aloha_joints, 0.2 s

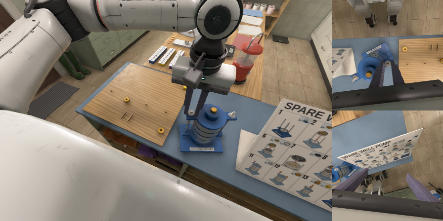R joints 147 70 -115 101 -66 115 -119, 361 -399 1201, 0 0 -100, -48 -88 0, 128. L joints 97 22 -86 108 98 -95 -91, 384 45 1030, 0 0 -100, -6 100 0, 21. Torso joints 401. Base. Head 23 54. Camera 137 28 1360, 54 23 -81, 39 -92 0
[1.688, 0.392, -1.495, 1.878, 1.711, -1.653, -1.582, 0.16, 2.563, 1.220, -2.000, 1.754, -1.145, 2.013, -2.085, 1.00, 0.401, 0.000, 0.000, 0.000, 0.398, 0.950]

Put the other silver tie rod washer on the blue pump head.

[1.678, 0.393, -1.502, 1.883, 1.697, -1.644, -1.580, 0.09, 2.563, 1.220, -2.000, 1.754, -1.145, 2.013, -2.085, 1.00, 0.401, 0.000, 0.000, 0.000, 0.397, 0.948]
